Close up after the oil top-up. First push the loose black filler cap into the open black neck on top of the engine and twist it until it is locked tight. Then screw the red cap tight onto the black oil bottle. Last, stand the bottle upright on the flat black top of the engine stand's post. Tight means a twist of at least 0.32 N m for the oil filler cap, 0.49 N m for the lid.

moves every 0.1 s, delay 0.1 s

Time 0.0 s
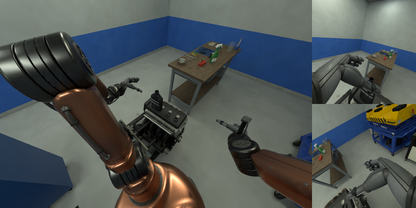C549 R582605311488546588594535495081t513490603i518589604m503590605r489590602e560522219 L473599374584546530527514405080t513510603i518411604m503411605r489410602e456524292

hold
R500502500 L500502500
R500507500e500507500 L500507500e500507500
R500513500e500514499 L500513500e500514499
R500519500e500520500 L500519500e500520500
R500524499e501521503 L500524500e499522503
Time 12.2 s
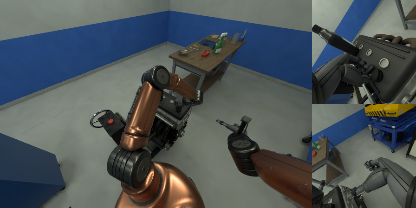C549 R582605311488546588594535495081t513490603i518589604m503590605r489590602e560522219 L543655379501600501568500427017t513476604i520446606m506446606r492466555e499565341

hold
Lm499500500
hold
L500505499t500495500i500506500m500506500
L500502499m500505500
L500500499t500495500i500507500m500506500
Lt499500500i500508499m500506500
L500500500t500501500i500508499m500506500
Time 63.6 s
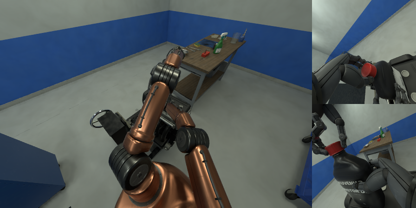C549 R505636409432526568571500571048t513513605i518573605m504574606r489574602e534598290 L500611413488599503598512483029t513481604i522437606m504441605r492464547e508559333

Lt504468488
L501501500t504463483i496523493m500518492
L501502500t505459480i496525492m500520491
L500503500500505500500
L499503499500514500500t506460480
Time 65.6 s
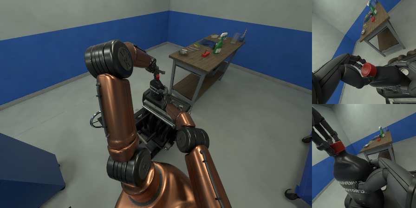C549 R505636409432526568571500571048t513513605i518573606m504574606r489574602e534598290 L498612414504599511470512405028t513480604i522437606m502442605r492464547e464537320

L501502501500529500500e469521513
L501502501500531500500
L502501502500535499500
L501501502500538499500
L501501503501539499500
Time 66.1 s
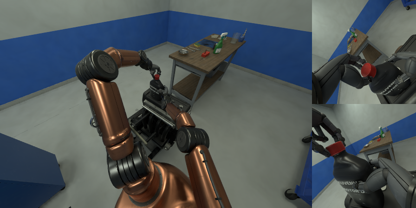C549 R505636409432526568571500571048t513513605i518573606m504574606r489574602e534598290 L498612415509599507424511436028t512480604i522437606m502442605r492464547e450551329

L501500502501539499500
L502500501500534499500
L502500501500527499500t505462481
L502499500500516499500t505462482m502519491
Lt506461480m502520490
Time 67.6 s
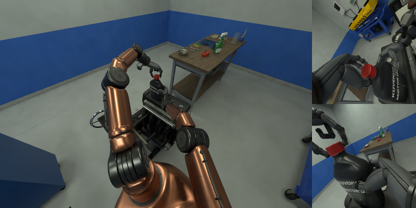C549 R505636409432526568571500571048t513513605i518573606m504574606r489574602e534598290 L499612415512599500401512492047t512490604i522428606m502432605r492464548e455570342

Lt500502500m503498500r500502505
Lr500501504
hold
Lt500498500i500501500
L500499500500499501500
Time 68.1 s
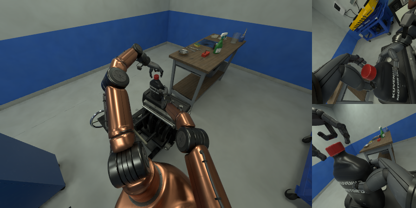C549 R505636409432526568571500571048t513513605i518573606m504574606r489574602e534598290 L499612415513599500401513492056t512495604i520426605m505427605r492466555e455570342

L502499498500496506500
L504499496499493512500
L505499495499484510500
L504499496499473504500
L500500497500462501500
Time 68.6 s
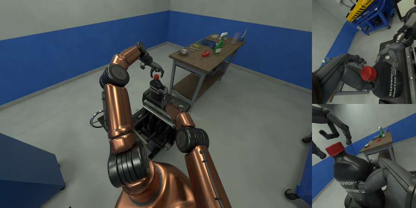C549 R505636409432526568571500571048t513513605i518573606m504574606r489574602e533598290 L500612414500600500403500474054t512494604i520427605m505427605r492466555e454559336

L500500499500453500500
L501500500500452500500
L502499500500456500500
L501499500500459500500
L501499501500461499500
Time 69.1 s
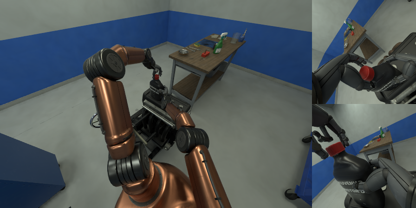C549 R505636409432526568571500571048t513513605i518573606m504574606r489574602e533598290 L500612414499600499452499412054t512494604i520427605m505427605r492466555e464541324

L500500501500462499500
L500501501499461500500
L500500501499458500500
L500499501500454501500
L499499501500449501500
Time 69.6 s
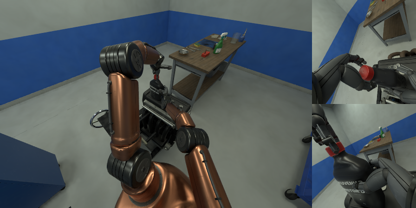C549 R505636409432526569571500571048t513513605i518573606m504574606r489574602e534598290 L500612415500600499523499403054t512494604i520427605m505427605r492466555e482538323

L499499502500447501500
L499500502500446500500
L499500501500447500500
L500500500500454501500
L500501500499464501500
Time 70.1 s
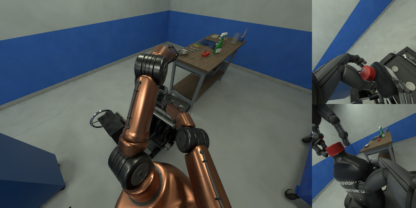C549 R505636409432526569571500571048t513513605i518573606m504574606r489574602e534598290 L499611416500600500593500463054t512494604i520427605m505427605r492466555e500554334

L500500499499479500500
L499500499500492500500
hold
hold
hold
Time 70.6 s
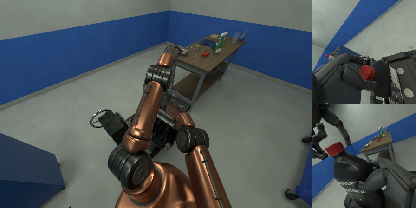C549 R505636409432526568571500571048t513513605i518573606m504574606r489574602e534598290 L499612415500600500599500489054t512494604i520427605m505427605r492466555e503562338

hold
Lt500494500i500506500m500505500
hold
Lt500494500i500506500m500505500
Lt500495500i500505500m500505500
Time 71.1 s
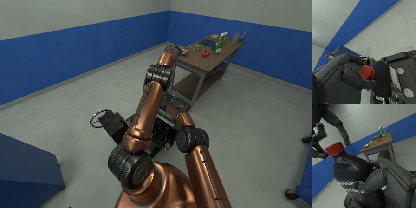C549 R505636409432526568571500571048t513513605i518573606m504574606r489574602e534598290 L499612415500600500599500489045t512490604i520432605m505431605r492466555e503562338

Lt500496500i500505500m500505500
Lt500496500i500505500m500505500
Lt500496500i500504500m500505500
Lt500501500i500504500m500505500
Li500504500m500499500
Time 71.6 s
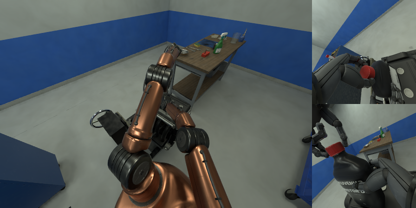C549 R505636409432526568571500571048t513513605i518573606m504574606r489574602e534598290 L499612415500600500599500489035t512486604i520438605m505437605r492466555e503562338

Lt501494500i499502500m500503499
Lt502474494i499509498m500510496r500500499
Lt504465489i498513496m500516494r500500497
L500499499500504500500t503468489i498514496
L501499499500512500500t503468489i498516495m500517494
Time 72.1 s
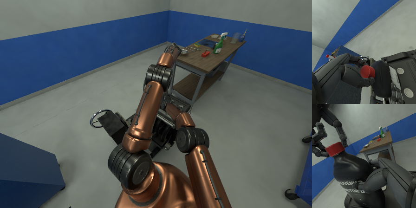C549 R505636409432526568571500571048t513513605i518573606m504574606r489574602e534598290 L500612415500600500599500488031t513483604i520440605m505438605r492466553e502561337

L500499500500521500500r500500498
L500499499500529500500r500500498
L501500498500534500500r500500498
L501500499501536500500
L501499499501536499500t503466487i497517495m499518494r500500498
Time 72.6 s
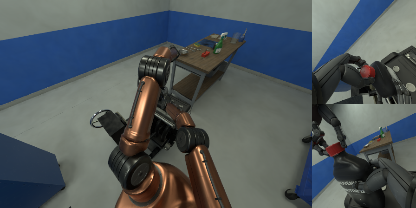C549 R505636409432526568571500571048t513513605i518573606m504574606r489574602e534598290 L500612415500600500583500444031t513483604i521440605m506439605r492466550e495545328

L502499499500536499500t503464486i497518495
L501500498500535500500t504460483i497520494m499521492r500499498
L501500498500535500500t504459481i497521493m499522491
L501500499500535500500t504458479i497523492m499523490
L501500499500535499500m500523490r500499499
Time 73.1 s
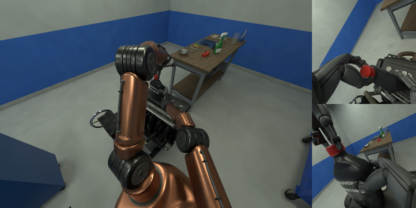C549 R505636409432526569571500571048t513513605i518573606m504574606r489574602e534598290 L500612415500600500530500405030t513482604i520440605m504439605r492466548e481537322

L500500499500536499500
L500500498500536500500
L501500499500536500500
L501500499500536500500
L501499499500534500500t496459480i498524491m500521491r500499500e470516510
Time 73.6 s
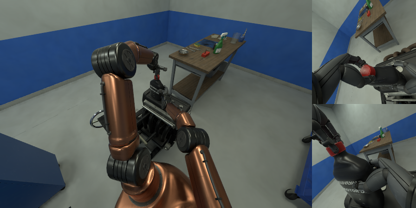C549 R506636409432526569571500570048t513513605i518573606m504574605r489574602e534598290 L500612415500600500467500406029t521482604i519439605m505440605r492465547e465540324

L501499498500529500500
L502499498500521500500t490459480m500519492
L503499498500511500500t488459480i498525491
L503498497500505500500t486460480
hold
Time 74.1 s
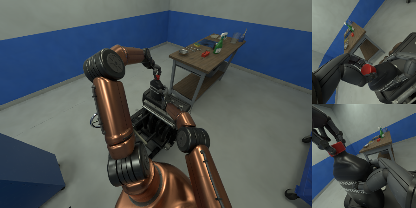C549 R506636409432526569571500570048t513512605i518572606m504573605r489574602e534597290 L499612415500600501437501422027t525480604i518439605m503442605r492464547e458545327

Rm500486498r501493499 L502499498t485460480i500526491m502519491
L502499499499505500500
L502499498499510501500
L502499497499512501500
L502498497499509500500
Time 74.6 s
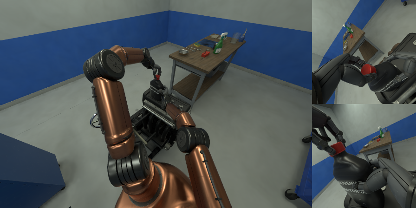C549 R506636409432526569571500570048t513512605i518572606m504573605r490573602e534597290 L499612415500600501432500427028t525481604i518439605m503442605r492464547e457546328

hold
hold
Rt502538487i499480497m500489498r500494500 L503499497500496501500
Rt500516498i500492500m500496500r500498500 L503499497499488501500
Rt500499500i500501500m500501500r500501500 L502499497499484500500
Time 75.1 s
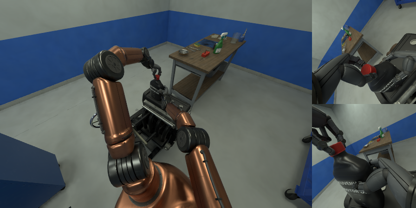C549 R506636409432526569571500570049t513511605i518572606m504573605r490573602e534597290 L499612415500600501434501424028t524481604i519439605m504441605r492464547e459544327

Rt500497500i500503500m500503500r500503500 L502499498499485500500t487459479i499524491
Rt500496499i500505500m500505500r500505500 L502499498500491500500
Rt500482498i500515499m500515500r500515500 Lt490459479i498523492
Rt500477497i500515498m500515500r500513500 Li497521493
R502498498t500485498i500510498m500511499r500508500 L501498499
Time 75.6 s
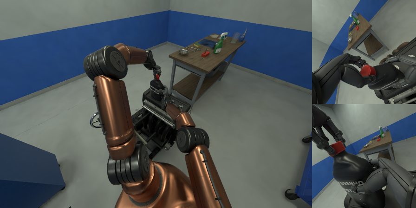C549 R505636409432526569571500571072t513500604i518584606m504583606r490584602e534598290 L500612414501600500451501413030t518482604i521440605m505440605r492464547e462541324

R510495490t500496500i500501500m500502500r500502500 L501493499
R519491480i500498501m500498500 L501486499
R524488473 L501476499
R524486470r500499500 L500469498
R521484470t500501500 L498466497500501500500t505462483i497517494m498527488
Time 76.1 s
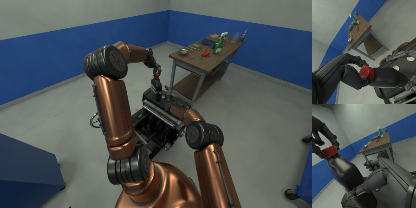C549 R514633400432526569571500570081t513490604i518587605m504588605r490589602e546581287 L500607414500600500450500414027t497479601i521444605m507436606r492464547e462540322

R517482470e520463487 L494469497t514465486i497514495
R514480469e516463485 L487476493t519466487
R512479469e515466483 L479485487t525468489
R510481471e514471483 L471491482t528467488m492526488
R508483475500499499500e511476485 L464495479t529466487
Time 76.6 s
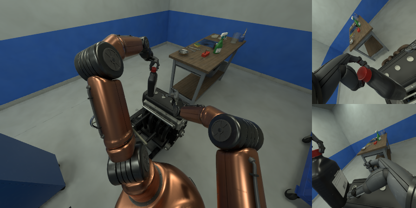C549 R522623384432526569571500570081t513491604i518587605m504588605r490588602e555563279 L493596410501600500449500414020t489476598i522448604m512438605r492464547e459535315

R505489485e506486491 L459498477500500501500t529464485i496512495
L457499475
L456499474500501501500t516459480i496518493m501526488
L454499474
L452499473500501500500i497521492m502522489
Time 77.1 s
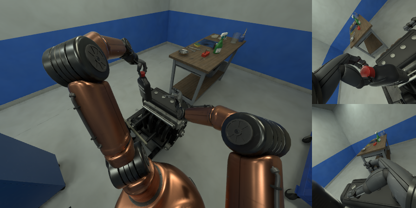C549 R524620379432526568571500571081t513491604i518587605m504588605r490588602e556559277 L471597398500600500448500414030t515483605i520441605m504440606r492464547e456529303

L452499472500501500500
L453499472
L452499473499501500500
L452499473499502500500
L452499473t502457479
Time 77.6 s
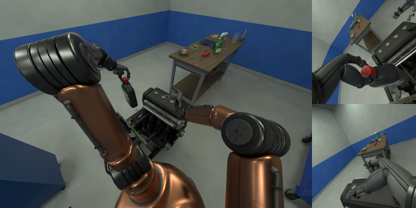C549 R524620380432526568571500571081t513491604i518587605m504588605r490588602e556559277 L445598383500600500447500415030t517484605i521441605m507440605r492464547e455526296

L452499472500501500500
L453499473500501500500
L455500474500501500500
L458501476500501500500
L464504479
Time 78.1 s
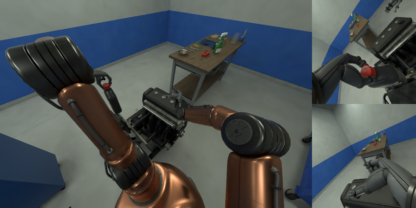C549 R524620380432526568571500571081t513491604i518587605m504588605r490588602e557559277 L420599369500600500445500416030t515483605i521441605m507440605r492464547e451528297

L470508482500501500500
L477513487
L484519490
L491525493t502457479i497520493e487508504
L496528496
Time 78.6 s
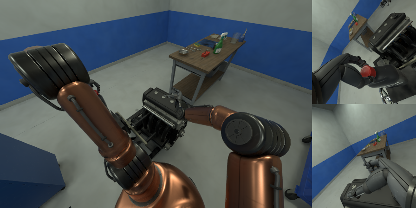C549 R524620379432526568571500571081t513491604i518587605m504588605r490588602e557559277 L407608362500600500444500417030t515484605i521441605m507440605r492464547e445532300

L498528498
L501526500
L501521500
L501517499
L501513499
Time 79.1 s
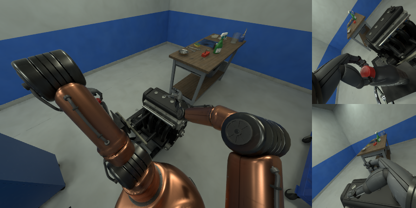C549 R524620379432526568571500571081t513491604i518587605m504588605r490588602e556559277 L406623361500600500444500417030t512483604i522441605m508438606r492464547e439536303

L501511499
L501509499
L501507499
L500502499
hold
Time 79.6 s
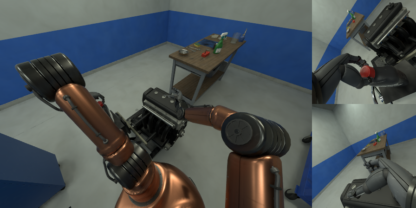C549 R524620380432526568571500571081t513491604i518587605m504588605r490588602e556559277 L406629361500600500444500417030t511483604i522441605m508438605r492464547e437538305

Lt507458479m496524488
hold
L500503500t506466487i497515496m498519493
Lt501488498i499505499m503507498
L499503499t498501500i501499500m504498501
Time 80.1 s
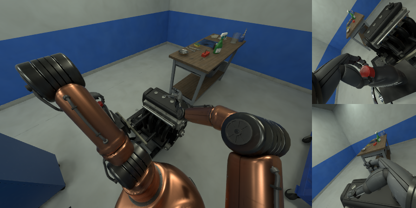C549 R524620380432526568571500571081t513491604i518587605m504588605r490588602e556559277 L406629362500600500444500417030t514483604i521441605m503439605r492464547e437538305

Lt498503500i501497500m503497501
Lt498504499i501495500m501495500
L500502499t499516499i500484500m502484499r500501504
Lt500518499i500477499m500477498r500502505
Lt501512500i499477498m499482499r500502506
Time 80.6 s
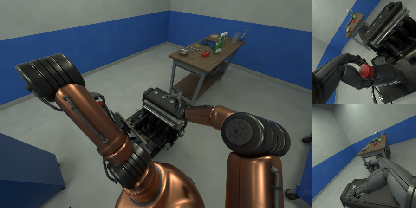C549 R524620380432526568571500571081t513491604i518587605m504588605r490588602e556559277 L406630361500600500444500417052t512493604i523430606m507427606r492464549e437538305

Li497492499m498496500r500501504
Lt500499500i498503500m499505500r500501503
Lt500499500i498507501r500500502
hold
hold
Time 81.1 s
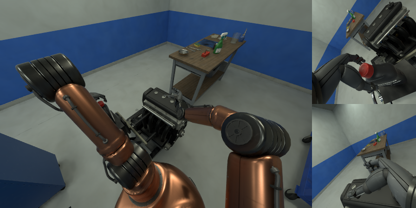C549 R524620380432526568571500571081t513491604i518587605m504588605r490588602e556559277 L406630361500600500444500417067t512500604i520420605m506420605r492466555e437538305

Li500501500
L500498500
L500490500
L500481499
L500476499
